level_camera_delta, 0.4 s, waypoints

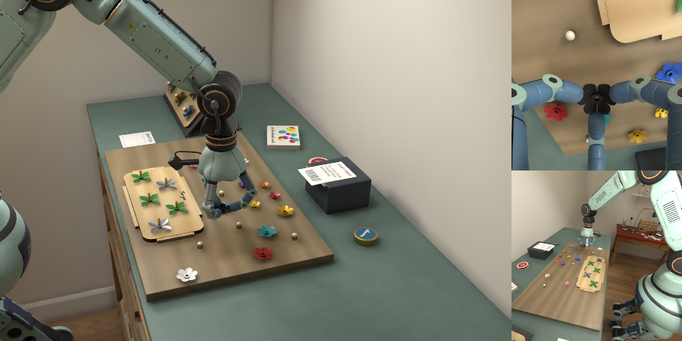R -60 671 1029, 0 100 1, 42 -1 91, 29, tips 0 -23 133, 20 11 133, -19 11 133. Base. Camera 761, 0 49 87, 100 -1 0

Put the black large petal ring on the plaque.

R402500584500473501485t500503498i495498498m505497498 B500500500
